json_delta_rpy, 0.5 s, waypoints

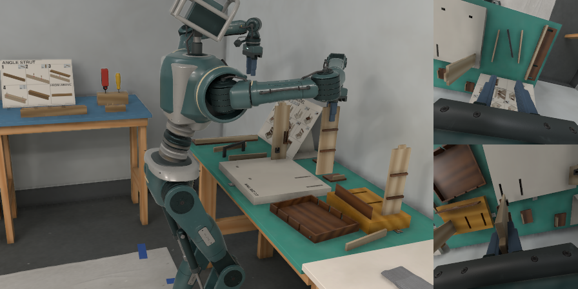R 516 -145 301, 1 -1 -100, 1 100 -1, 9. L 400 330 394, 0 1 -100, 0 100 1, 36. Base. Camera -489 -1543 744, 35 88 -32, 93 -35 3

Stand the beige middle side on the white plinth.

{"right": {"position": {"x": -40.4, "y": 79.7, "z": -24.9}, "rotation": {"roll": 0.2, "pitch": 0.1, "yaw": -0.7}, "grip": 0.00}, "left": {"position": {"x": -0.2, "y": 0.2, "z": 0.1}, "rotation": {"roll": -0.2, "pitch": 0.0, "yaw": 0.1}}, "base": {"forward": 0.1, "left": 0.0, "turn_left": 0.0}}
